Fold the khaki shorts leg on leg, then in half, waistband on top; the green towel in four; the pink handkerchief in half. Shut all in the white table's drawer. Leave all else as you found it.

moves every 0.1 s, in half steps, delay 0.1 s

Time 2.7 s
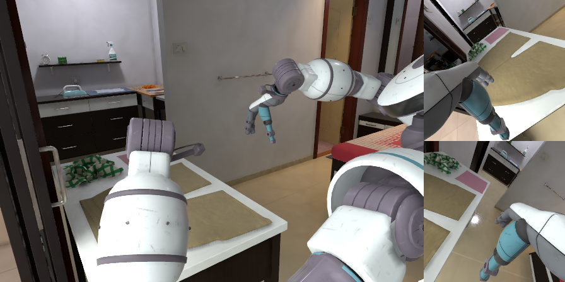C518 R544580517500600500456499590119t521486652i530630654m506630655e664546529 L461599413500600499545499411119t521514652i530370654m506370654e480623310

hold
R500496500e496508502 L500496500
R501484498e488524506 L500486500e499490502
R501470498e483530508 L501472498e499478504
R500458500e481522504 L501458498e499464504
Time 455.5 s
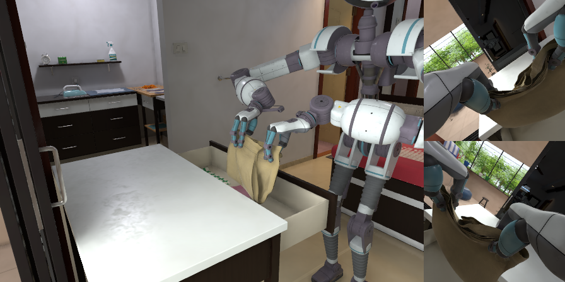C518 R526595537471590469439457434004t521541654i529565656m507566655e544548686 L550598500461590484584543535000t522454654i531437655m505438655e691569454

hold
hold
hold
hold
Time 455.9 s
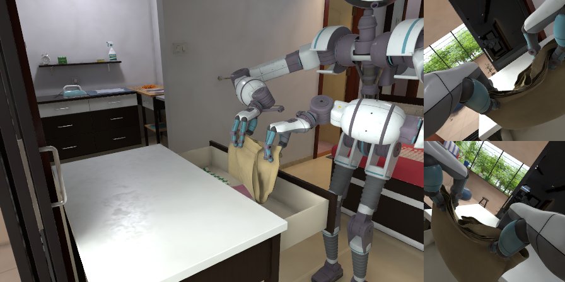C518 R526595537471590469439457434004t521541654i529565656m507566655e544548686 L550598500461590484584543535000t522454654i531437655m505438655e691569454

hold
hold
hold
hold
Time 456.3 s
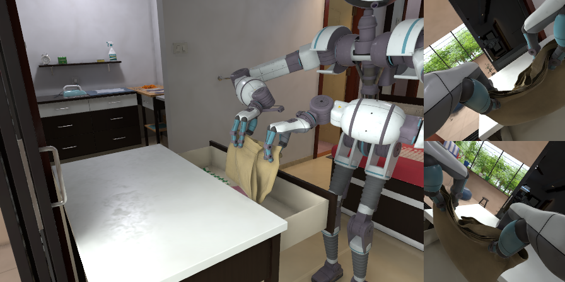C518 R526595537471590469439457434004t521541654i529565656m507566655e544548686 L550598500461590484584543535000t522454654i531437655m505438655e691569454

hold
hold
hold
hold
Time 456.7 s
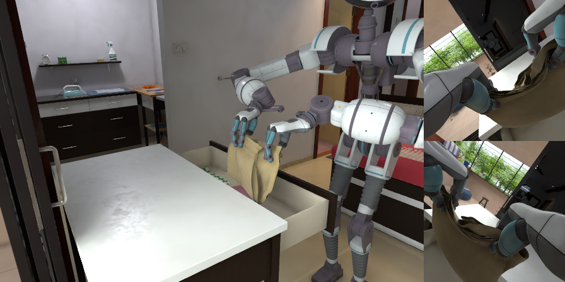C518 R526595537471590469439457434004t521541654i529565656m507566655e544548686 L550598500461590484584543535000t522454654i531437655m505438655e691569454

hold
hold
hold
hold
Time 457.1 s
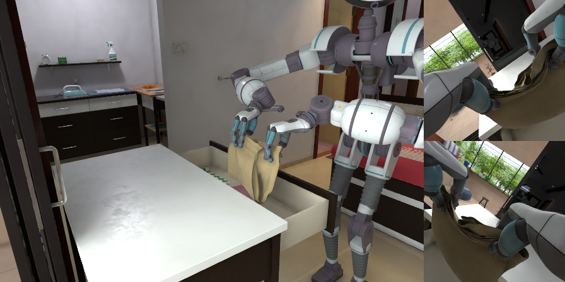C518 R526595537471590469439457434004t521541654i529565656m507566655e544548686 L550598500461590484584543535000t522454654i531437655m505438655e691569454

hold
hold
hold
hold
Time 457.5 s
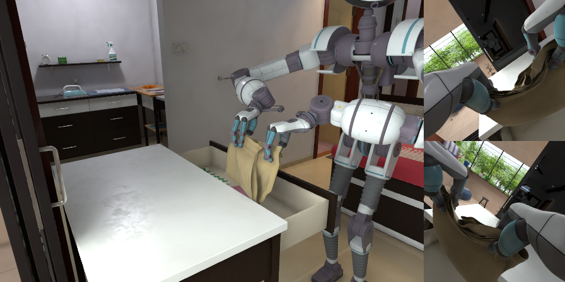C518 R526595537471590469439457434004t521541654i529565656m507566655e544548686 L550598500461590484584543535000t522454654i531437655m505438655e691569454

hold
hold
hold
hold
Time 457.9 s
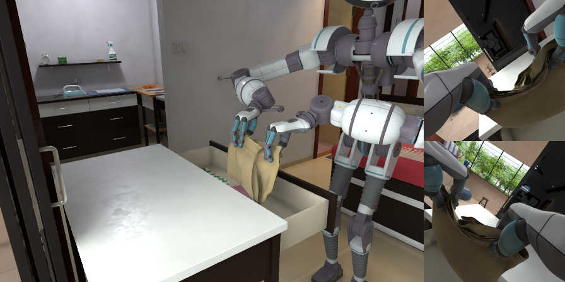C518 R526595537471590469439457434004t521541654i529565656m507566655e544548686 L550598500461590484584543535000t522454654i531437655m505438655e691569454

hold
hold
hold
hold
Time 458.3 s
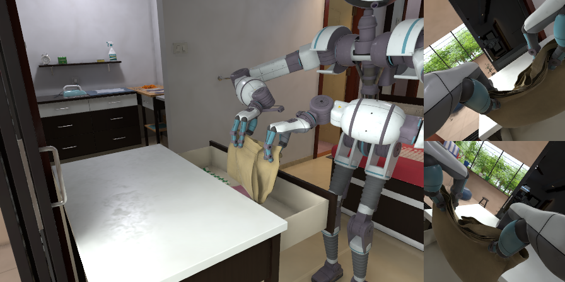C518 R526595537471590469439457434004t521541654i529565656m507566655e544548686 L550598500461590484584543535000t522454654i531437655m505438655e691569454

hold
hold
hold
R502502501 L500502500
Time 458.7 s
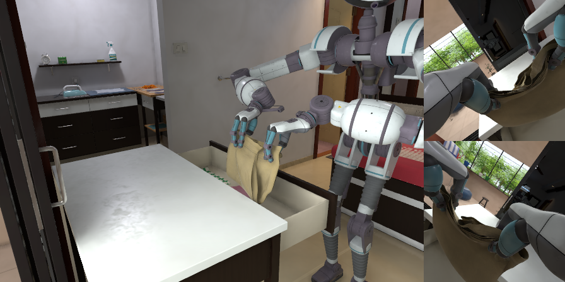C518 R526595537471590469439457434004t521541654i529565656m507566655e544548686 L550598500461590484584543535000t522454654i531437655m505438655e691569454

R502504501500498500500 L500504500
R502512501 L502512501
R499516502 L502516501
R499524502 L501524498499500502500
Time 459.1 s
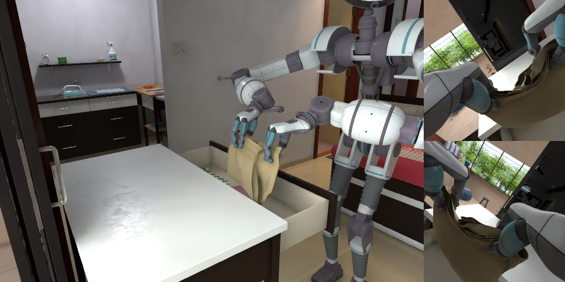C518 R526596537471590468439457433004t521541654i529565656m507566655e544549687 L550599500461591484584543535000t522454654i531437655m505438655e691570455

R499530502499500502500 L499528497
R502538501498500503500e507518500 L501538498498500503500
R502542501498500503500 L502542501498500503500
R502544501497500505500 L500546500498500506500e512520511
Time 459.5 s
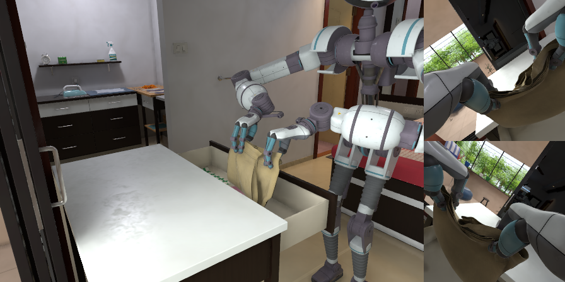C518 R526602537471590468440456433004t521541654i529565656m507566655e546552687 L550605500460590483583544534000t522454654i532437655m505438655e693573456

R501548503497500505500 L500550500498500506500e514520512
R501552503495500504500 L501552498498500506500e515524513
R499550502494500505500 L501550498497500508500e516528516
R499550502494500505500m500487493 L501550498496500509500e515528517
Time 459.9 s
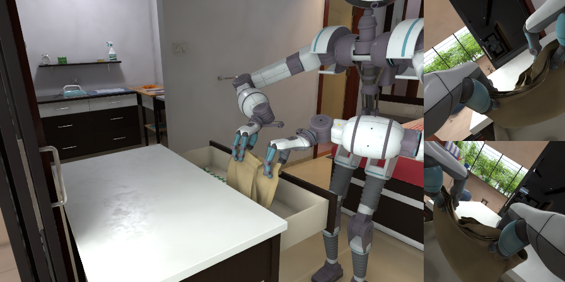C518 R526612537468588465441453435004t521541654i529565656m507566655e548558687 L550614500456588482581547534000t522454654i532437655m505438655e696577459

R496546499493500507500 L497546498496500509500
R492542494490500510500 L490544493495500511500
R487546494490500510500t505540483 L490546490495500514500
R486544493490500510500e519538494 L488544489495498514500
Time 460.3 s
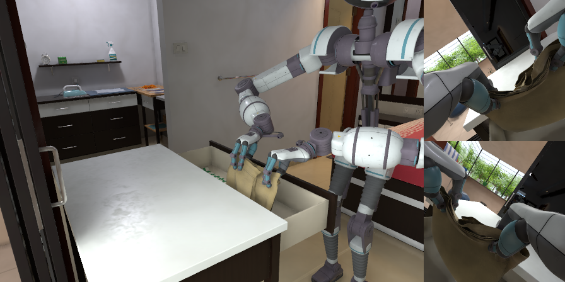C518 R525621536464585461443447437004t521541654i529565656m505566655e552565687 L549624499451585480578553532000t522454654i531437655m505438655e698583462

R486538493490500510500e517532492 L488540489495500511500
R492538494493500507500 L490538493496500509500
R494536498495500504500 L495536494
R497534501 L498534499e501514513
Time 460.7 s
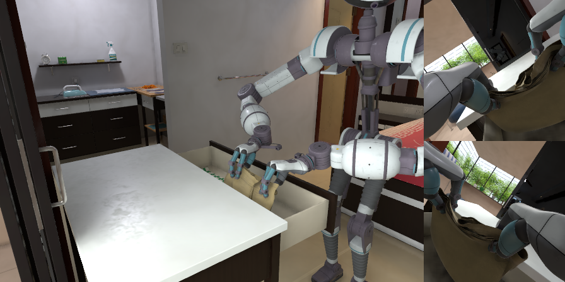C518 R522630534460580456447440440004t521541654i529565656m505566655e556572686 L546632497444580477574560530000t522454654i531437655m505438655e700589467

R500530500 L498530499499500502500e499510509
R502528501 L500528500e500508507
R503526502 L504528501
R507520505501500498500 L508520503501500498500
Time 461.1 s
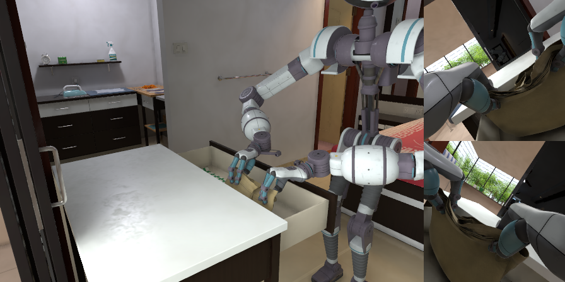C518 R522636534459579455447439441004t521541654i529565656m505566655e558576685 L546639497443579477573561530000t522454654i531437655m505438655e700592470

R513516509504500498500 L514516507502500494500
R520514514506500495500 L521514512503500492500
R523512516507500493500 L523512516504500491500
R527510516508500491500e491484506 L527512516504500488500
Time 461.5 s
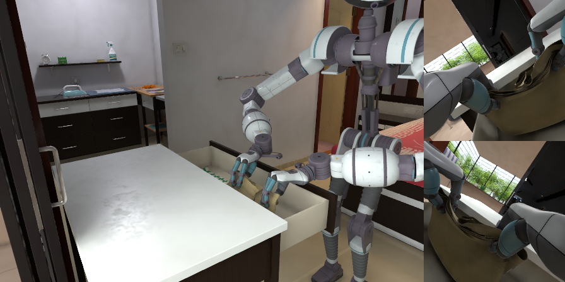C518 R525640536461581457446441440004t521541654i529565656m505566655e559577686 L548643499446581477575559531000t522454654i531437655m505438655e701592470

R529510518511500491500 L527512516505500486500
R526510515511500491500 L526512515505500486500
R524514514510500492500 L524514514505500489500e501490491
R521516515510500492500 L523514513505500489500
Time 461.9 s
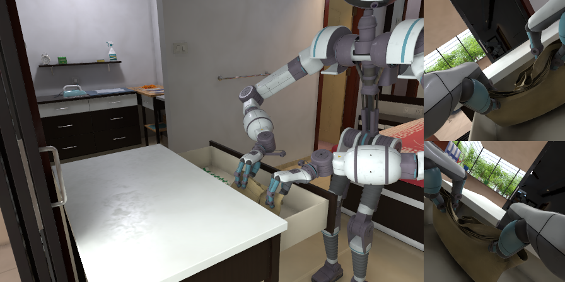C518 R530643539466586462442449436004t521541654i529565656m505566655e558574687 L554645502453586480579551533000t522454654i532437655m505438655e703591469

R520516514508500491500 L521516512504500488500
R520516514508500491500 L519518511504500488500
R520518514510500492500 L519518511504500488500
R518518512511500491500 L521518512506500487500
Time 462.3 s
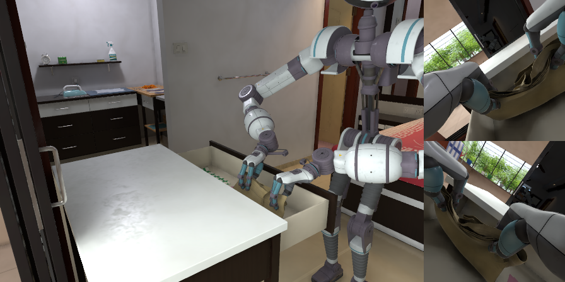C518 R535646542471590467440456433004t521541654i529565656m505566655e557573687 L558649505459590483583544534000t522454654i532437655m505438655e703590468

R516516511511500491500 L519518511506500487500
R515516510508500491500 L518518510504500488500
R515516510507500493500 L513516509502500489500
R512514508507500493500 L512512508504500491500
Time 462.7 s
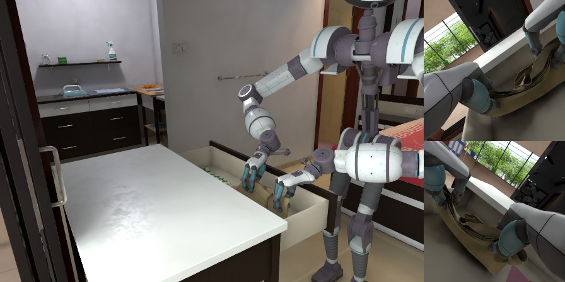C518 R539650545476593473437464431004t521541654i529565656m505566655e556573687 L563653508467593486586536536000t522454654i532437655m505438655e703590468

R510510507508500496500e490490493 L510512507503500492500
R507508505505500496500 L508508503502500494500
R507508505505500496500 L505508503502500494500
R502504504 L503504502
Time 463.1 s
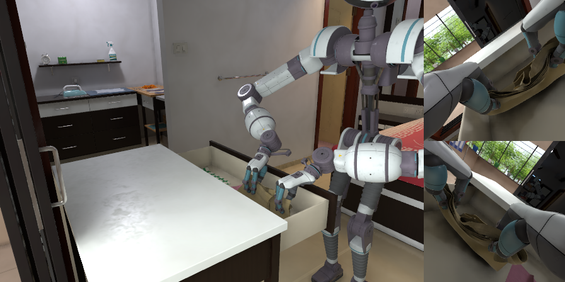C518 R541653546479595477436469429003t521541654i529565656m505566655e555572686 L565656509472595488588531537000t522454654i532436655m505438655e702590468

R501500503
L503500499
hold
hold
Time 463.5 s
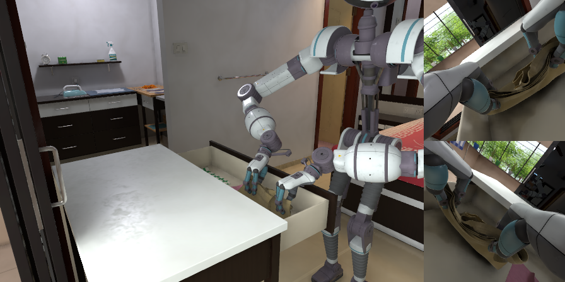C518 R542654547480596478436471429004t521541654i529565656m505566655e555572686 L565656510473596488588529537000t522454654i532436655m505438655e702590468

L498498499
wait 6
Rm502488494
hold
hold
hold
